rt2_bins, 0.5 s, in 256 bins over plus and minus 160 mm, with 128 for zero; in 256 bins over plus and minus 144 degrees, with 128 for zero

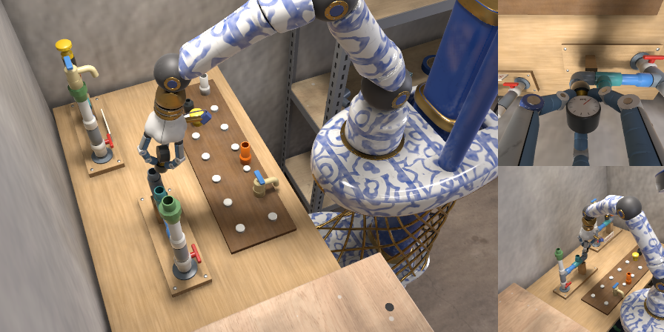R 575 -100 219, 22 -5 -97, 50 86 7, 19, tips 0 -16 145, 16 10 146, -15 8 145. Base. Camera 681 648 1091, -25 -58 -78, -91 40 0

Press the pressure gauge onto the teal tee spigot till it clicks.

0 164 162 137 130 138 129 247 128 128 128 128 128 128 128 128 128 128 128 128
